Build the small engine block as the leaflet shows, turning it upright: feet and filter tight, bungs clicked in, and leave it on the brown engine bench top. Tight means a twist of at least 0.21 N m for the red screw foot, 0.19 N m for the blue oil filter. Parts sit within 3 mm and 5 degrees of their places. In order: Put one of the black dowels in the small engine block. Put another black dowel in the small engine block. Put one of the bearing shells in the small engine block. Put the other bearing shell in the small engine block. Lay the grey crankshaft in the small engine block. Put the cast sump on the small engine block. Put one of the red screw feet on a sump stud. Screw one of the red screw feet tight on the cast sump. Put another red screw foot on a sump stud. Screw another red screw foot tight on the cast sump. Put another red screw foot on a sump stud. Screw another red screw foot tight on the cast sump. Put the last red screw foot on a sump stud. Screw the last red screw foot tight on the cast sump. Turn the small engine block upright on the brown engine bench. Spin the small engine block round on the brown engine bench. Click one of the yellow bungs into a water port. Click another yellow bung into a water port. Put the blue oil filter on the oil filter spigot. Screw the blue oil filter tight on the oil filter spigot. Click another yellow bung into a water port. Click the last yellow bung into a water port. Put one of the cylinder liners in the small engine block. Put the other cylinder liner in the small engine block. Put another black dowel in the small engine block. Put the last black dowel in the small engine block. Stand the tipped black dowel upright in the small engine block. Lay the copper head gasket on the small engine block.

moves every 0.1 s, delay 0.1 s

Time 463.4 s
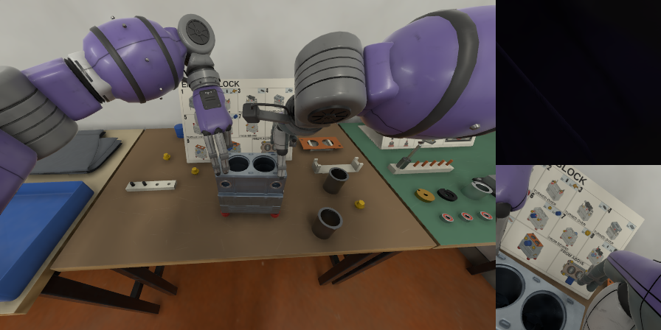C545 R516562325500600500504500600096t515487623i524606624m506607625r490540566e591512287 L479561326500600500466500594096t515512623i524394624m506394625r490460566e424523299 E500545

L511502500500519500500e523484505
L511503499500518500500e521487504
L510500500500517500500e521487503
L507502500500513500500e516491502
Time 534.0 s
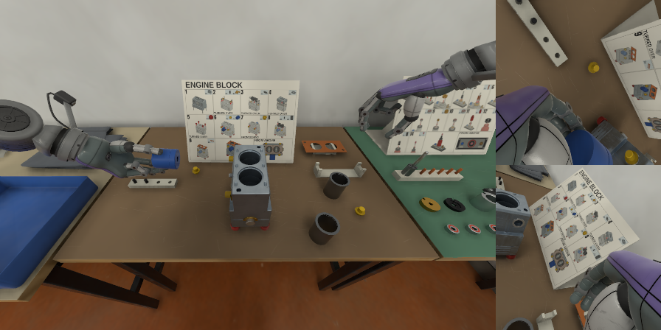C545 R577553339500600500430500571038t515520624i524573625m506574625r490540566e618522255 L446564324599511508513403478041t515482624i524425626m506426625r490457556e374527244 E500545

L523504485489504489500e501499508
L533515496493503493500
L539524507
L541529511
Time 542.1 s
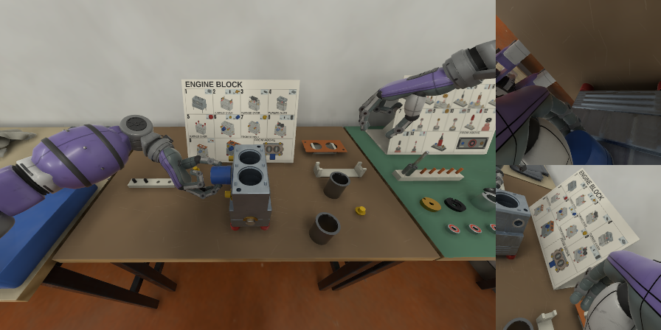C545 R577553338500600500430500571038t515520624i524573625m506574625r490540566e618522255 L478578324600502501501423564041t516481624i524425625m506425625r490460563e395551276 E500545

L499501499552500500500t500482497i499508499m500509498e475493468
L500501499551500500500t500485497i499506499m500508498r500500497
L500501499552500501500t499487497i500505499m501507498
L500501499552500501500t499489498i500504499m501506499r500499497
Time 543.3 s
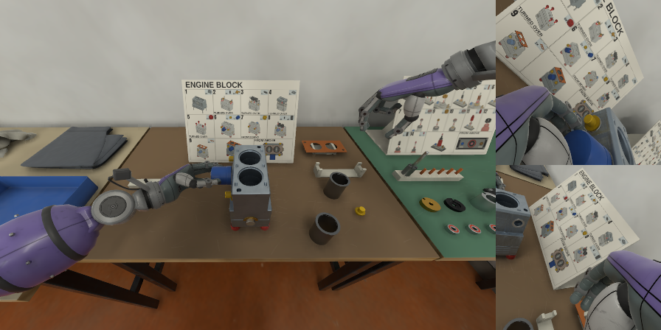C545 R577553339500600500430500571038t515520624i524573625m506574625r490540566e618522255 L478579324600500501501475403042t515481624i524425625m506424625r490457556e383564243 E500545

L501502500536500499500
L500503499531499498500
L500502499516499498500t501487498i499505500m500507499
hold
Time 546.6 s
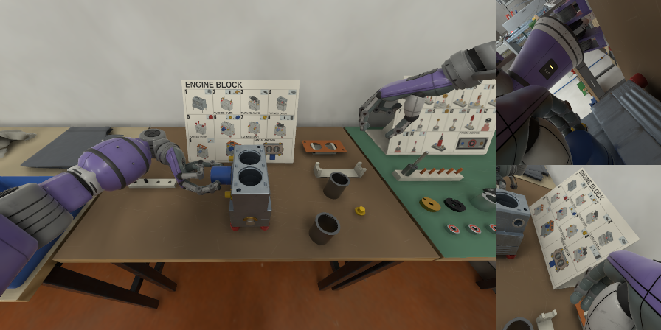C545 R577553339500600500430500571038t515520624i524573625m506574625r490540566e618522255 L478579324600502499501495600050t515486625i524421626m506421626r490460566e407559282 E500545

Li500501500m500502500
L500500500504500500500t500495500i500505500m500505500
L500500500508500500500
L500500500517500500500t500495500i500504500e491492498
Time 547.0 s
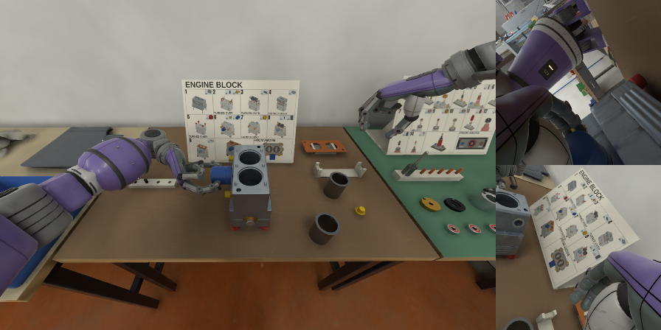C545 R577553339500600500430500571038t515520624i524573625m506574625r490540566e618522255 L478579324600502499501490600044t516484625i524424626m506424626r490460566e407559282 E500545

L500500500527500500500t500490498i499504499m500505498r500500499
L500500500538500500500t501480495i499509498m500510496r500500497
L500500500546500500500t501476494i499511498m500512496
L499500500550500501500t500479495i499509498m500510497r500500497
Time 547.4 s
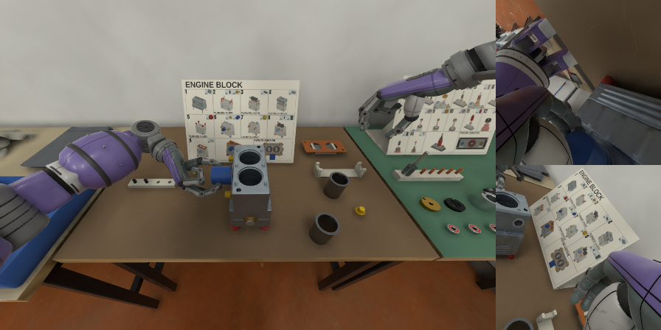C545 R577553339500600500430500571038t515520624i524573625m506574625r490540566e618522255 L478579324600502500501449586041t516482624i524426625m506425625r490460564e401556279 E500545

L499500499550500501500t500479496i499510498m500511497r500500497
L499500499551500501500t500481497i499509499
L499500499551500501500t499482497i499508499m500510498r500500497e474492469
L499500499550500501500t499484497i499506499m500508498r500499497
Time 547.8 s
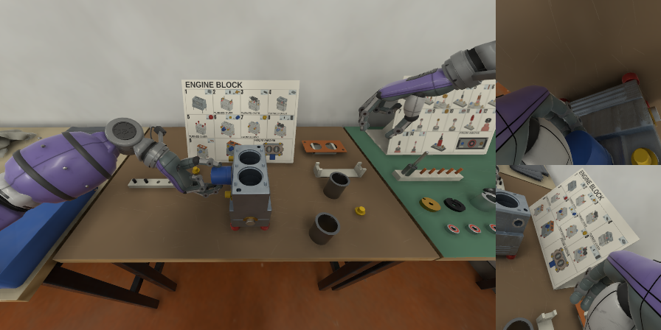C545 R577553339500600500430500571038t515520624i524573625m506574625r490540566e618522255 L478579324600502502502402520041t516482624i524426625m506425625r490460560e388553266 E500545

L499500499552500500500t499486497i499505499m500507498
L499501499551500500500t499488498m500506498r500499498
L500501499551500500500t498489498i499505499r500499498
L500501499551500500500m500506499
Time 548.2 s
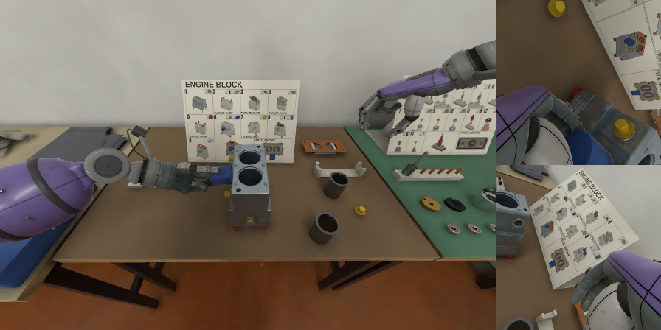C545 R577553339500600500430500571038t515520624i524573625m506574625r490540566e618522255 L478579324600501502502416446042t516482624i524425625m506425625r490459557e381553252 E500545

L500501499549500500500r500499499
L500501498541500500500t498487498i499506499m500508498r500499499
L501501499533500500500e511537478
L502502499529500500500i499508499m500509498
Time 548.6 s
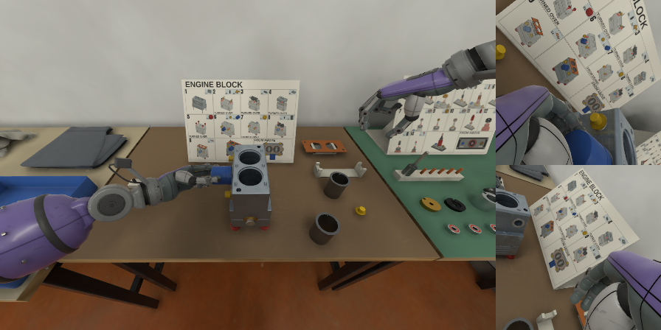C545 R577553339500600500430500571038t515520624i524573625m506574625r490540566e618522255 L478578324600500501501458409042t516481624i524425625m506424626r490457556e380557246 E500545

L501502499531500499500
L501502500535500499500
L500503499536499499500
L499503499524499499500
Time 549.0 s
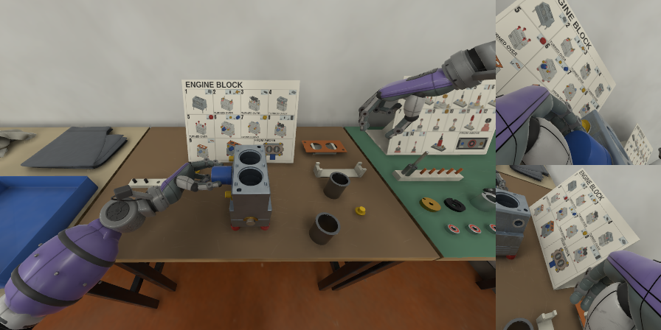C545 R577553339500600500430500571038t515520624i524573625m506574625r490540566e618522255 L478578324600500501501506400042t515482624i524426625m506425625r490457556e396584233 E500545

L500502499510500499500i500506499m500508498
hold
Lt499489498i499505499
Lt499491499i499504500m500506499
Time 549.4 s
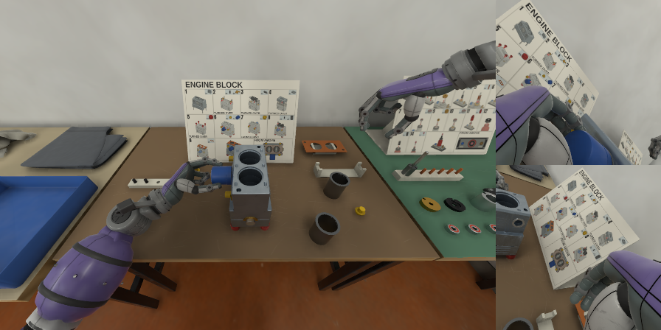C545 R577553339500600500430500571038t515520624i524573625m506574625r490540566e618522255 L478579324600500502502521402042t515482624i524425625m506425626r490457556e409594229 E500545

L500502500497500499500t500497500i500502500m500502500
L500502500493500499500t500501500i501500500m500499500
L500501500484501499500t500501500i500499500
L501501500474501500500t500502500i499498500m500498500
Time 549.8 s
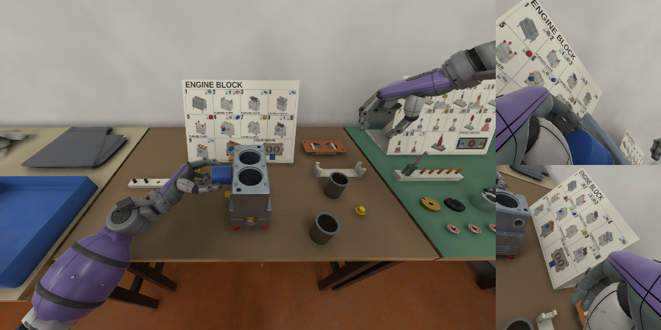C545 R577553339500600500430500571038t515520624i524573625m506574625r490540566e618522255 L478579324600499502502510401045t515483624i525424626m506423626r490457556e404591230 E500545

L501500500470500500500t500502500i499498500m500498500e442442526
L500499499471500500500t500503500i500497500m500497500
L499500499472500500500t500502500i500498500
L498500500471499500500
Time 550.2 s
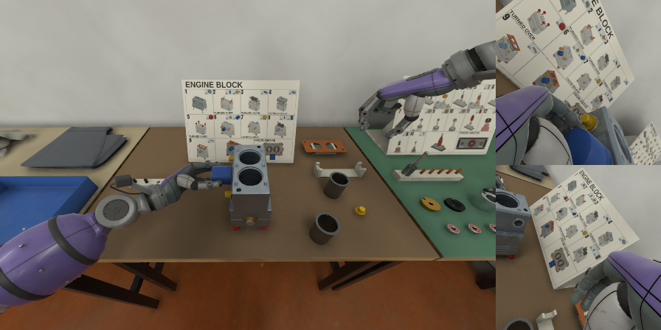C545 R577553339500600500430500571038t515520624i524573625m506574625r490540566e618522255 L479579323600500501501469405050t515486625i524421626m506420626r490457556e384566242 E500545

L498500500468499500500r500501503e485456523
L498501501466499500500r500502506
L499501501463500500500m500501500r500502508
L500500501457500500500
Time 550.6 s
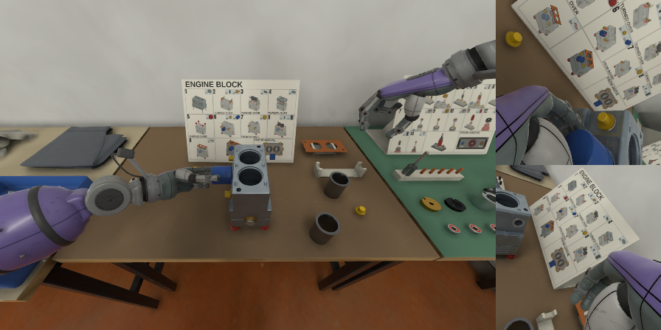C545 R577553339500600500430500571038t515520624i524573625m506574625r490540566e618522255 L478579324600500503502428431051t515486625i524421626m506420626r490459561e380553250 E500545

L501499500452500499500t500499500r500500504
L501499500450500499500r500500503e512496529
L500499500449500500500
L500499501449501500500
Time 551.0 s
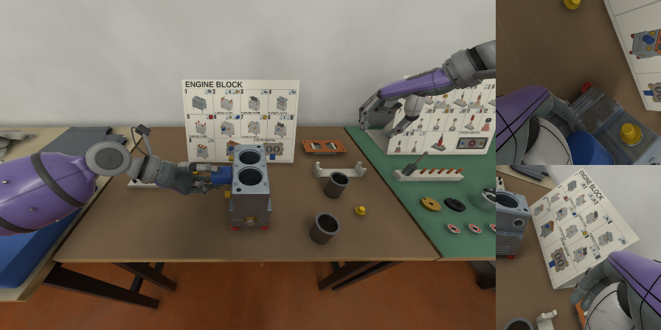C545 R577553339500600500430500571038t515520624i524573625m506574625r490540566e618522255 L478579324600501503501401487050t515486625i524421626m506421626r490460565e383552257 E500545

L501500500450501499500
L502499500450500499500
L502500501450500499500
L502500501449501499500
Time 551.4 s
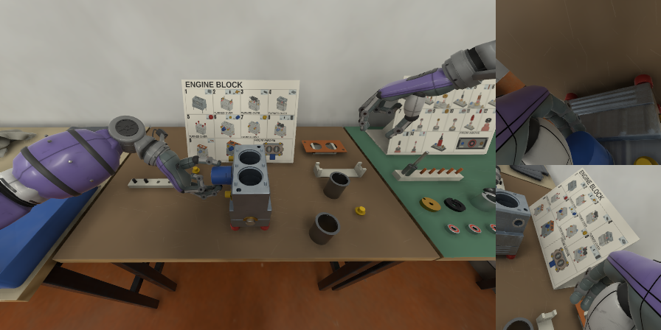C545 R577553339500600500430500571038t515520624i524573625m506574625r490540566e618522255 L477579324600503501501424565050t515486625i524421626m506421626r490460566e394554274 E500545

L502500501450501499500
L502500500451500499500e527508520
L501501500458500499500
L501501501477500499500
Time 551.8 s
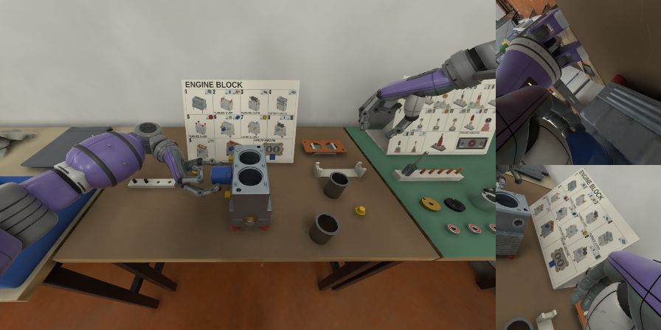C545 R577553339500600500430500571038t515520624i524573625m506574625r490540566e618522255 L478579324600502499501478598050t515486625i524421626m506421626r490460566e403557281 E500545

L501501500
hold
L500500500500500500500
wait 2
L500500500503500500500t500496500i499505500m500506500
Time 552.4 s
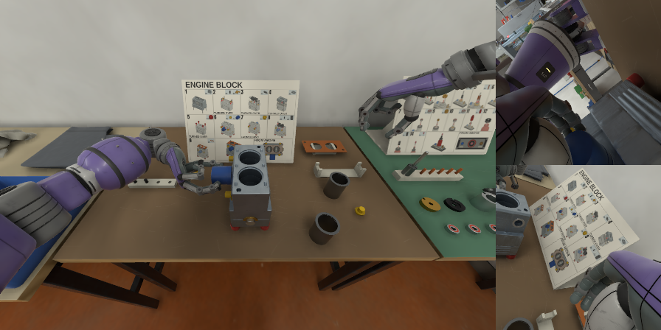C545 R577553339500600500430500571038t515520624i524573625m506574625r490540566e618522255 L478579324600502499501490600050t515486625i524421626m506421626r490460566e407559283 E500545

L500500500508500500500t500495500
L500500500517500500500t500495500i500505500
L500500500527499500500t500495499i500502499m500503498
L500500500538499500500t500486498i500506499m500507498r500500497
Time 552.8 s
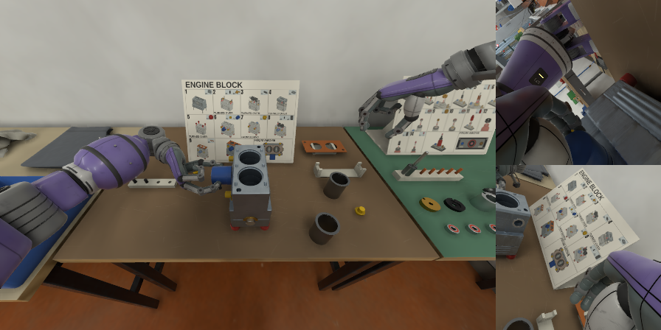C545 R577553339500600500430500571038t515520624i524573625m506574625r490540566e618522255 L478579324600502499501478597044t515483625i524424626m506424626r490460566e405558282 E500545

L500500500546500501500t501478495i499510498m500511496
L500500500549500501500m500510497r500500497e473490478
L499500499549500501500i499510498m500511497r500500497
L499500499550500501500t501481496r500500497
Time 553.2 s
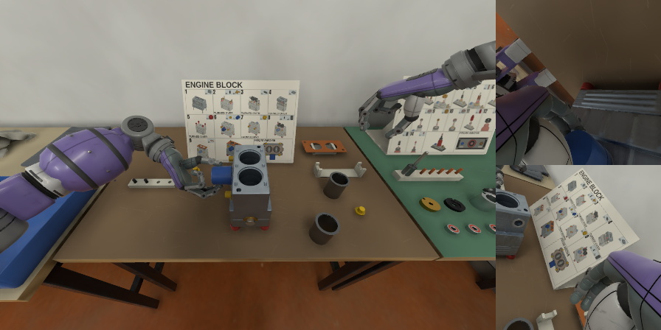C545 R577553339500600500430500571038t515520624i524573625m506574625r490540566e618522255 L478579324600502501501425566041t516481624i524425625m506425625r490460563e395554274 E500545

L499500499550500501500t500483497i499508499m500509498
L499501499550500501500t500484497r500500497
L499501499550500500500t499485497i499507499m500508498
L500501499550500500500t499486497i499506499m500507498r500499497e485498470
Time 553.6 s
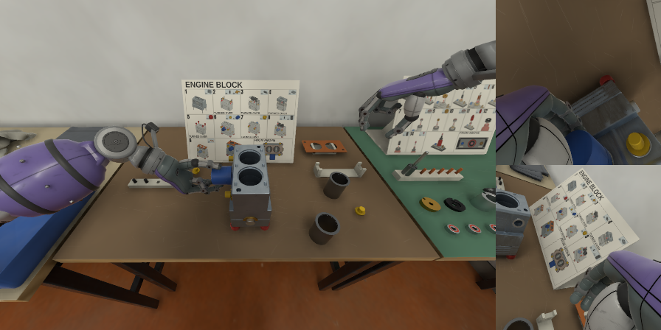C545 R577553339500600500430500571038t515520624i524573625m506574625r490540566e618522255 L478579324600502502502400497041t516482624i524426625m506425625r490459560e385553261 E500545

L500501500549500501500t499487498
L499501499550500500500t499488498i499505499m500506498r500499498
L500501499548500500500r500499499
L501501499541500500500t498488498i499506499
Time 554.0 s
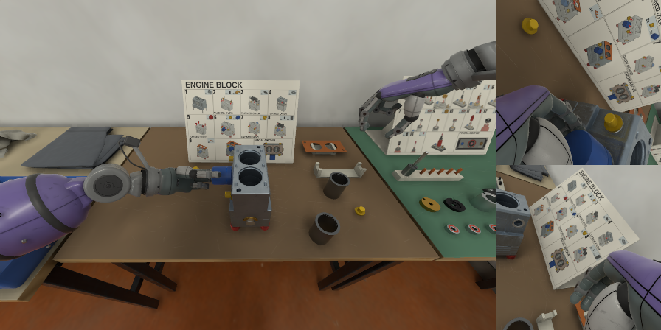C545 R577553339500600500430500571038t515520624i524573625m506574625r490540566e618522255 L478579324600500502502435424042t516482624i524425625m506425625r490458557e380555248 E500545

L501501499533500500500i499507499m500508498r500499499e512540478
L501501500529500499500t499487498i499509499m500509498
L501502500530500499500t500486498m500510498
L501502500534500499500
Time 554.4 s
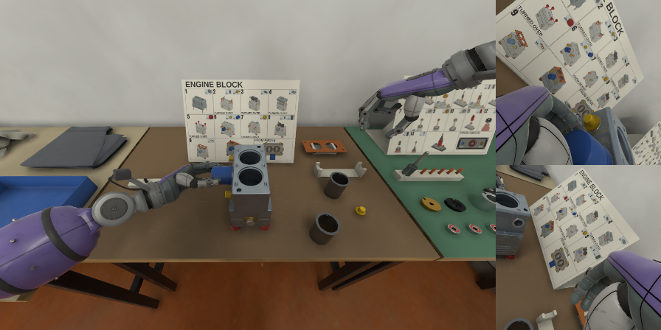C545 R577553339500600500430500571038t515520624i524573625m506574625r490540566e618522255 L478578324600500501501480402042t515481624i524425625m506424625r490457556e390576236 E500545

L500502499535500499500i499507499m501508498
L500502499523499499500t500486497
L500502499509500498500t499488498i499506499m500507499
hold
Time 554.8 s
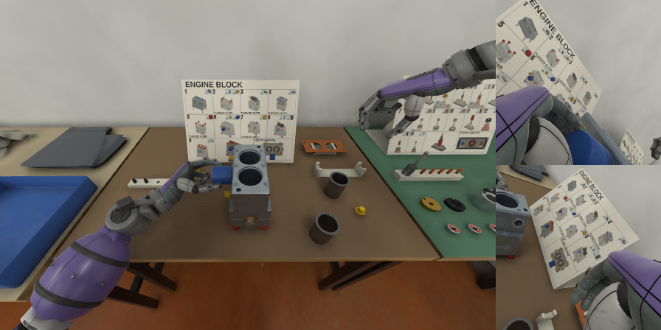C545 R577553339500600500430500571038t515520624i524573625m506574625r490540566e618522255 L478578324600500502502519402042t515482624i524425625m506425625r490457556e408594229 E500545

L500501500500500499500t499490498
L500501500500500500500
Lt499492499i500505500m500506499
L500501500497500500500t500497500i500502500m500502500
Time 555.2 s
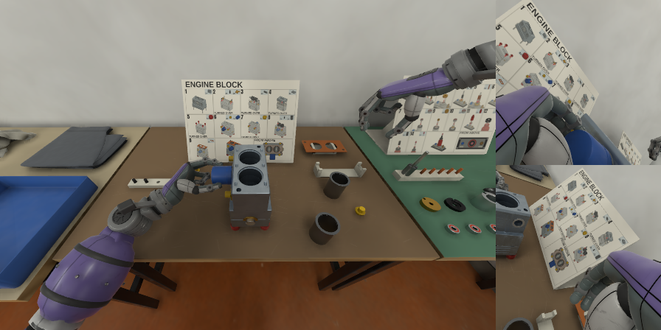C545 R577553339500600500430500571038t515520624i524573625m506574625r490540566e618522255 L478579324600499502502521402042t515482624i524425625m506425626r490457556e410595229 E500545

L500501500493500500500t500501500i500499500m500499500
L500501500484501500500m500499500
L501500500475501500500t500501500i499498500m500498500e449458517
L501500500471500500500t500502500i499498500m500498500
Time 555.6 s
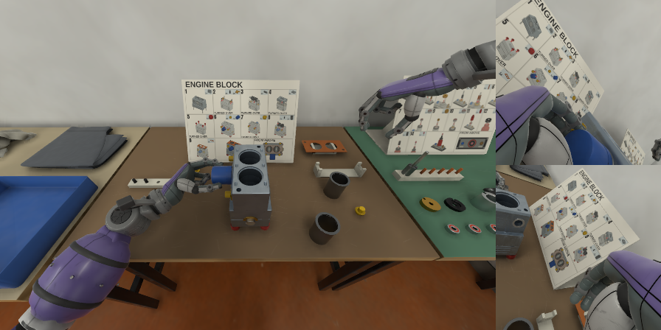C545 R577553339500600500430500571038t515520624i524573625m506574625r490540566e618522255 L478579324600499502502510401045t515483624i524423626m506423626r490457556e404591230 E500545

L500500500471500500500t500503500i500497500m500497500
L499500500471500500500t500502500
L498499500471499500500i500499500r500501502
L497500500469499500500r500501505
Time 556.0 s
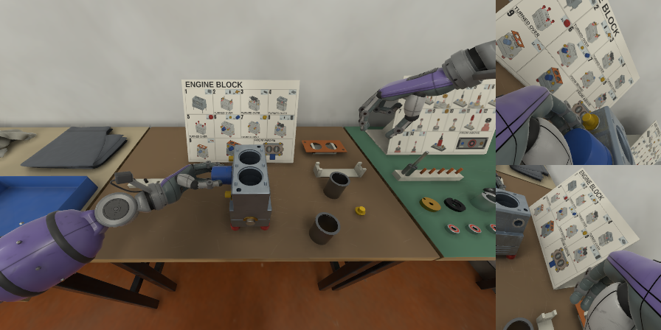C545 R577553339500600500430500571038t515520624i524573625m506574625r490540566e618522255 L479579324600500502501463407051t515486624i524420626m506420626r490457556e381559246 E500545

L498501500467499500500i500501500m500500499r500501506e495479513
L500500500463500500500m500501499r500501505
L500500500458500500500r500501505
L500500500453500499500r500501504
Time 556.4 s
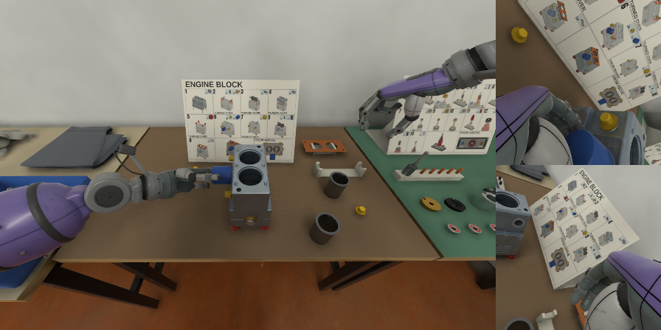C545 R577553338500600500430500571038t515520624i524573625m506574625r490540566e618522255 L478579324600501503502428431050t515486624i524421626m506420625r490459561e380553250 E500545

L501499501451500499500e512497528
L501499501451500500500
L501499501451501500500r500500501
L501500500451501499500
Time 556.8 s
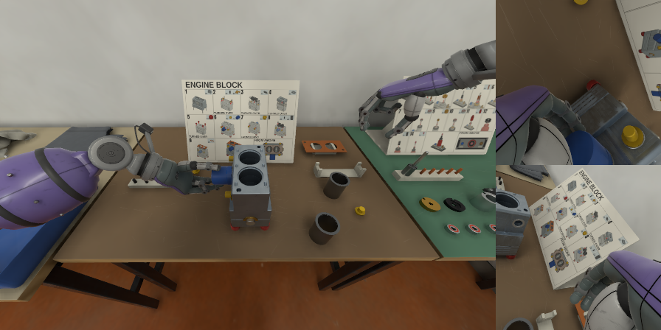C545 R577553339500600500430500571038t515520624i524573625m506574625r490540566e618522255 L478579324600502503502400503050t515486624i524421626m506421625r490460565e387553264 E500545

L501500500450500499500
L502500500451500499500
L502500501450500499500
L502500501451500499500e527506525
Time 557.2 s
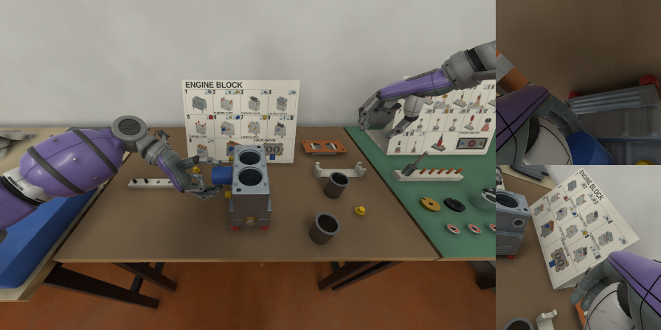C545 R577553339500600500430500571038t515520624i524573625m506574625r490540566e618522255 L478579324600502501501422562050t515486624i524421626m506421625r490460566e394554273 E500545

L501500501451500499500
L501501500461500499500
L501501500479501499500
hold
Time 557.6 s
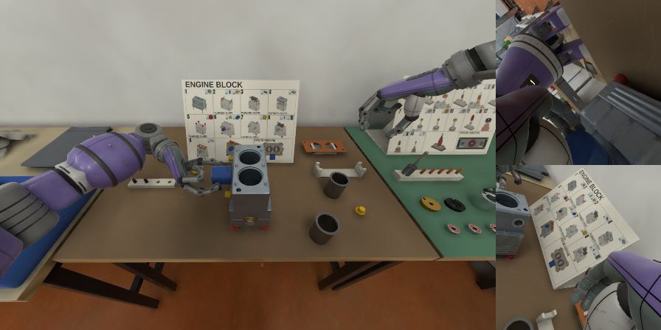C545 R577553339500600500430500571038t515520624i524573625m506574625r490540566e618522255 L478579324600502500501478598050t515486624i524421626m506421625r490460566e405557281 E500545

hold
hold
L500500500503499500500t500495500i500505500m500505500
L500500500507499500500
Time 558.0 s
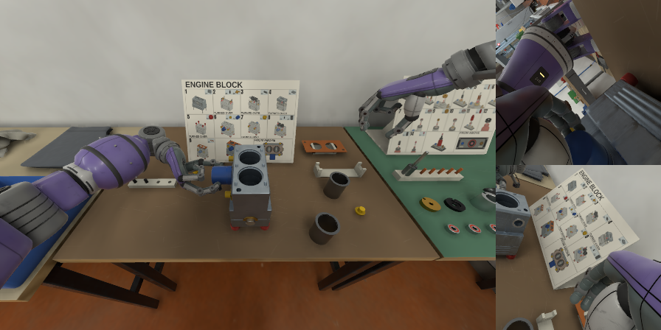C545 R577553339500600500430500571038t515520624i524573625m506574625r490540566e618522255 L478579324600502499501483599050t515486624i524421626m506421625r490460566e406558282 E500545

L500500500516500500500t500495500i500505500m500505500
L500500500527500500500t500495499m500502499
L500500500538500501500t500484497i499507498m500506498r500500497
L500500500545500501500t501475494i499512497m500511497
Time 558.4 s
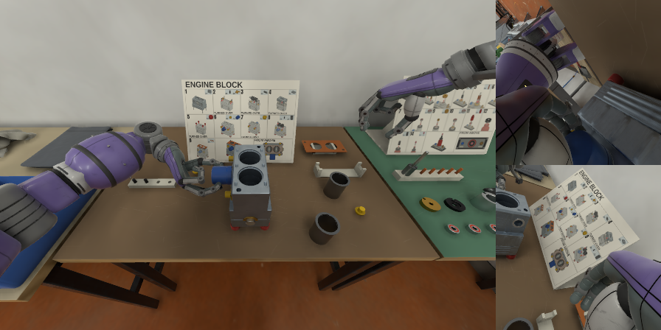C545 R577553339500600500430500571038t515520624i524573625m506574625r490540566e618522255 L478579324600502500501454589043t516483624i524424626m506424625r490460566e400556278 E500545

L500500499549500501500t501477495r500500497e473490477
L499500499549500501500t501477495i499512498m500511497r500500497
L499501499549500501500t501479495i499511498r500500497
L499501500548501500500t501480496i499510499m500509498
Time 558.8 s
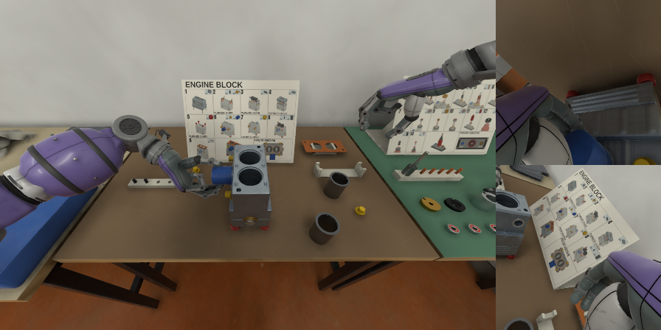C545 R577553339500600500430500571038t515520624i524573625m506574625r490540566e618522255 L478579324600502502501407538041t515482624i524426625m506425625r490460562e389553267 E500545

L499501499550501500500t501482497i499508499m500508499r500500497
L499501499549500501500t500484497m500507499
L500501499548499501500t500485498i499507499m500506499r500499497e485497471
L500501499548500500500t499488498i499506499m501505499
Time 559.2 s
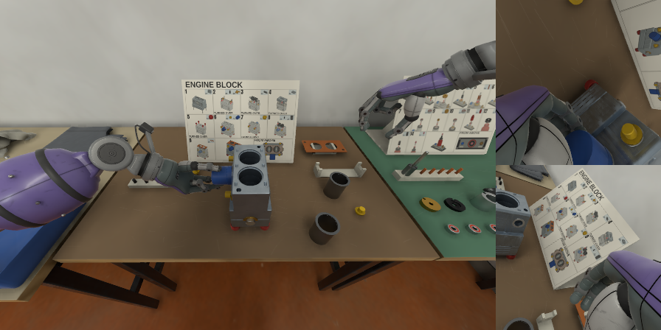C545 R577553339500600500430500571038t515520624i524573625m506574625r490540566e618522255 L478579324600502502502406466041t516482624i524426625m506425625r490459559e382553255 E500545

L500501499549500500500t499490498i499505499m501504498r500499498
L500501499548500500500t499491498i499505499r500499499
L501500499541500499500t499492499i499504499m500504499e504523482
L501501500532500499500t499490499i499507499m500506499r500499499
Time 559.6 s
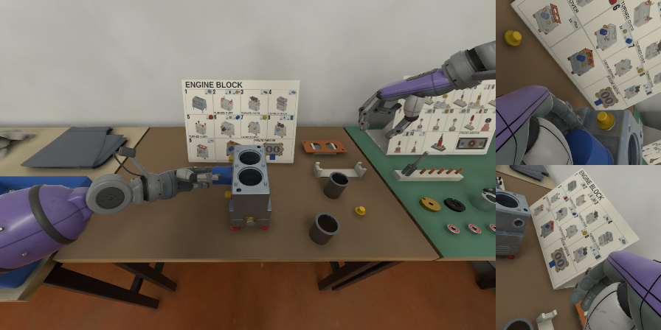C545 R577553339500600500430500571038t515520624i524573625m506574625r490540566e618522255 L478579323600501501502450413042t516481624i524424625m506424625r490458556e381558246 E500545

L501501500528500500500t500486497i499510498m500509498
L501501500530500500500t500484497
L501501500535500499500i499509499
L500502499535500498500
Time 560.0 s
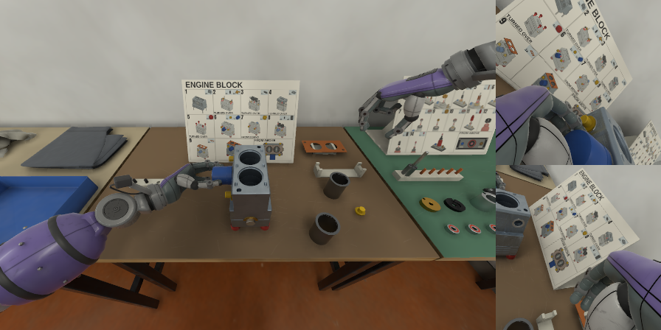C545 R577553339500600500430500571038t515520624i524573625m506574625r490540566e618522255 L479579324600501501501487401041t515481624i524425625m506425625r490457556e390576237 E500545

L499502499523499498500t501485497
hold
Lt501486498i499508499
Lt500487498m500507499
